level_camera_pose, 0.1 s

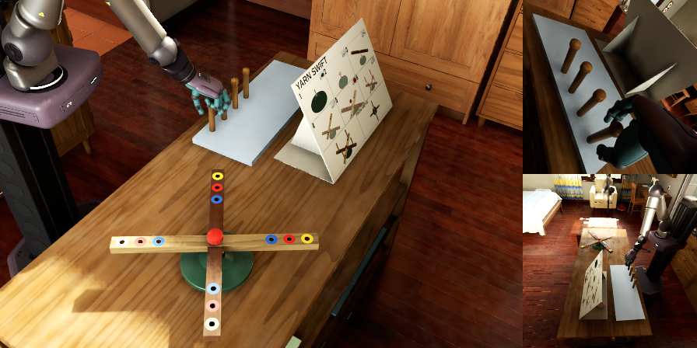R -129 885 1179, 0 100 -1, 99 0 13, 37, tips 15 21 124, 24 73 125, 6 73 125, -10 40 66, -22 39 60. Camera 979, 1 69 72, 100 -2 0
R468721545500600499599500513037t500500500i500500500m500500500r500500500l500500500

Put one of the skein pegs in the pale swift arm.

Rl500500499
